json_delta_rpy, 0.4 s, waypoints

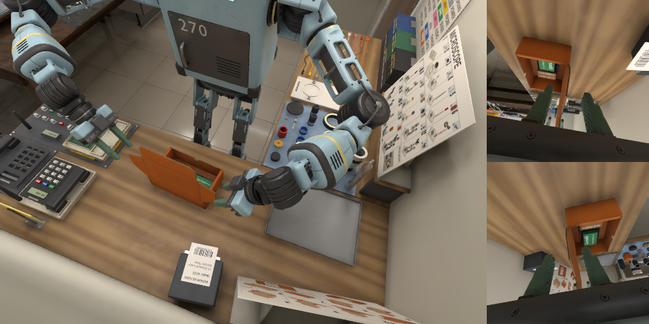R 470 -113 971, 8 63 -77, -100 7 -5, 43. L 491 220 974, -2 -65 -76, 100 -8 4, 44. Base. Camera 761 335 1612, -52 -14 -85, -35 93 7

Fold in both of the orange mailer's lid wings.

{"right": {"position": {"x": 4.9, "y": 37.4, "z": -44.3}, "rotation": {"roll": 0.1, "pitch": 0.4, "yaw": -0.3}, "grip": 0.35}, "left": {"position": {"x": -1.0, "y": -38.1, "z": -44.3}, "rotation": {"roll": -0.3, "pitch": 0.2, "yaw": 0.0}, "grip": 0.35}, "base": {"forward": -0.3, "left": -0.3, "turn_left": 0.0}}
